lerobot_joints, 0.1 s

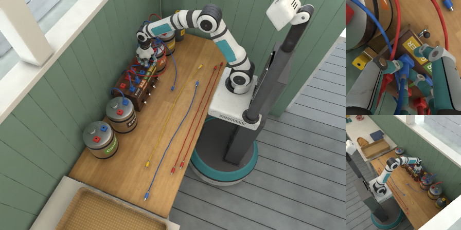R joints -1 32 92 -2 51 -82, 653 1 206, 7 -3 -100, 10 99 -2, 9, tips 0 -15 145, 42 -14 150, 6 11 145, -6 8 145, -73 -23 154. Torso joints 667. Base. Camera 66 958 1395, 20 -47 -86, -92 -38 0
{"j1.pos": -0.8, "j2.pos": 32.1, "j3.pos": 92.4, "j4.pos": -2.1, "j5.pos": 51.4, "j6.pos": -82.1, "grip.pos": 6, "thumb_x.pos": 0.0, "thumb_y.pos": -14.9, "thumb_z.pos": 145.0, "index_x.pos": 42.1, "index_y.pos": -13.8, "index_z.pos": 149.6, "middle_x.pos": 6.5, "middle_y.pos": 11.3, "middle_z.pos": 145.5, "ring_x.pos": -5.8, "ring_y.pos": 8.0, "ring_z.pos": 144.9, "little_x.pos": -72.5, "little_y.pos": -23.3, "little_z.pos": 153.6, "t1.pos": 667.3, "forward.pos": 0.0, "left.pos": 0.0, "turn_left.pos": 0.0}

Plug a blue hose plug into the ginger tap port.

{"j1.pos": -0.7, "j2.pos": 32.6, "j3.pos": 92.6, "j4.pos": -2.0, "j5.pos": 51.2, "j6.pos": -82.3, "grip.pos": 5, "thumb_x.pos": 0.0, "thumb_y.pos": 10.6, "thumb_z.pos": 127.2, "index_x.pos": 37.3, "index_y.pos": -12.3, "index_z.pos": 147.2, "middle_x.pos": -6.2, "middle_y.pos": -9.4, "middle_z.pos": 130.0, "ring_x.pos": 7.6, "ring_y.pos": -10.5, "ring_z.pos": 129.2, "little_x.pos": -74.8, "little_y.pos": -24.0, "little_z.pos": 152.8, "t1.pos": 666.0, "forward.pos": 0.1, "left.pos": 0.0, "turn_left.pos": 0.0}
